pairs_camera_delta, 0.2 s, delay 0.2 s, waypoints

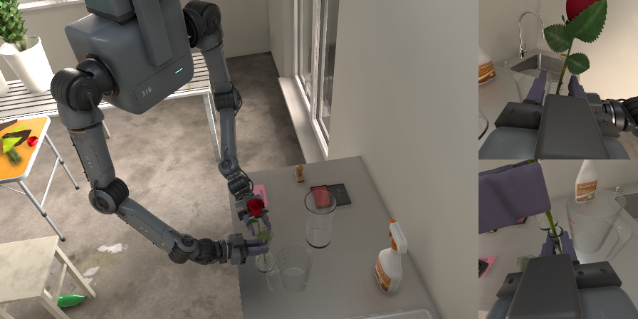R 85 299 1301, 97 -2 25, 20 67 -72, 17. L 70 226 1241, 34 63 -70, -93 31 -17, 46. Base. Camera 2153, -11 -71 -69

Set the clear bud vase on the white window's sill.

R: position x=+0 y=+0 z=+0 rotation rx=-0.1 ry=+0.0 rz=+0.0 grip=-6 | L: position x=-2 y=-4 z=+5 rotation rx=+0.3 ry=+0.1 rz=-0.1 | base forward=+0 left=+0 turn_left=+0.0
